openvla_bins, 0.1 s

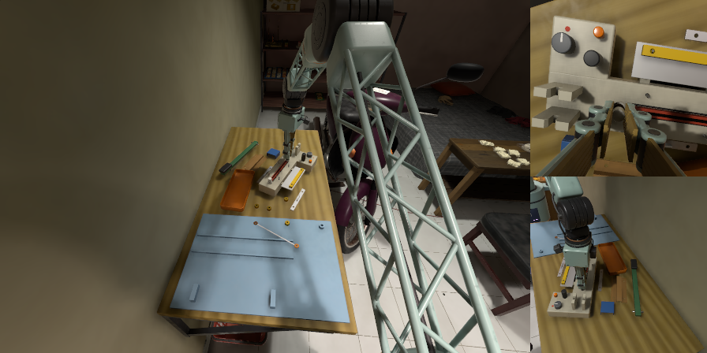R 120 -122 1102, 0 73 68, -49 59 -64, 17. Camera 760, 0 -74 -68

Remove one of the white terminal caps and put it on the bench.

124 124 127 127 113 114 0
